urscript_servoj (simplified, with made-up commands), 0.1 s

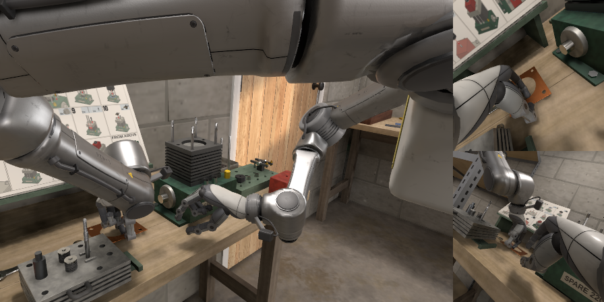R joints 57 22 -113 100 -44 -78 128, 505 123 62, 59 43 -69, 65 26 72, 12, tips 15 31 134, 17 70 135, 7 47 80, -11 44 72. L joints 67 57 -107 107 23 -43 103, 619 212 12, -9 -8 -99, -99 5 9, 5, tips 17 -35 122, 19 -65 123, 7 -48 69, -11 -46 62. Torso joints 691. Base. Camera 42 512 422, 64 -71 -29, -73 -68 6
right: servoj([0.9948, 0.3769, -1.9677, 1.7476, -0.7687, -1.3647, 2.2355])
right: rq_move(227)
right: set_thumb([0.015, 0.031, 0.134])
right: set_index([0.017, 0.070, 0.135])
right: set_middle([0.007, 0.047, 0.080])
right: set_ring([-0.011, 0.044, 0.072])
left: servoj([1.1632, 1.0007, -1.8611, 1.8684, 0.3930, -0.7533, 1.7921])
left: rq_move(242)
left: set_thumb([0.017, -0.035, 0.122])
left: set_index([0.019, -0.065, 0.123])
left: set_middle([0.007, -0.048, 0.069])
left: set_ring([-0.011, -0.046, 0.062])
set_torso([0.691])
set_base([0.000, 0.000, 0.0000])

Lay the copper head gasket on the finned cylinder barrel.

right: rq_move(226)
right: set_index([0.016, 0.071, 0.135])
right: set_middle([0.007, 0.047, 0.081])
left: servoj([1.1733, 1.0017, -1.8655, 1.8713, 0.4139, -0.7501, 1.7836])
left: rq_move(255)
left: set_thumb([0.017, -0.039, 0.121])
left: set_index([0.020, -0.059, 0.121])
